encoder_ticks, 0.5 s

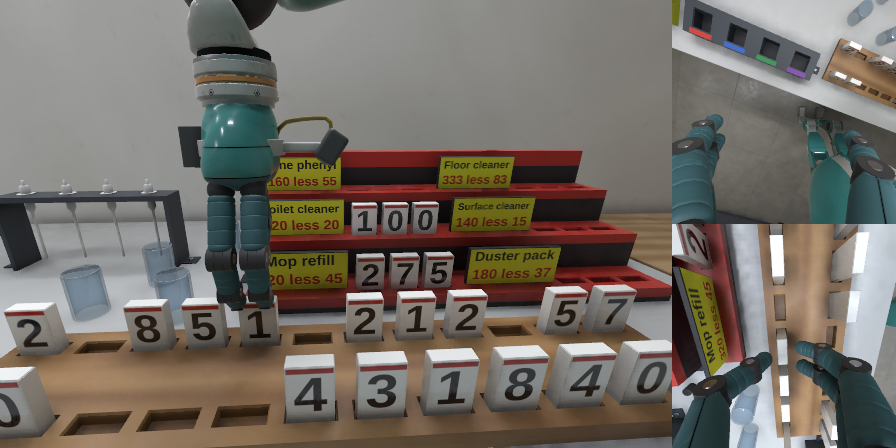R joints 107 44 -92 97 -78 74 90, 448 -53 82, -4 1 -100, -95 30 4, 25, tips 0 -21 145, 12 21 147, -12 21 147. L joints 135 96 -100 116 -61 97 -45, 361 320 295, 0 0 -100, 0 -100 0, 126, tips 0 75 145, 12 -74 147, -12 -74 147. Torso joints 470. Base. Head -21 18. Camera 195 -34 214, 89 -34 -31, -36 -93 0
3264,2545,1004,3157,1163,2893,3074,25,0,-21,145,12,21,147,-12,21,147,3588,3137,915,3363,1354,3148,1540,126,0,75,145,12,-74,147,-12,-74,147,470,0,0,2048,1809,2252

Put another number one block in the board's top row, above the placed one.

3251,2542,997,3156,1150,2880,3081,14,0,-16,145,12,15,146,-12,15,146,3587,3137,915,3362,1354,3148,1540,126,0,75,145,12,-74,147,-12,-74,147,470,0,0,2048,1809,2252
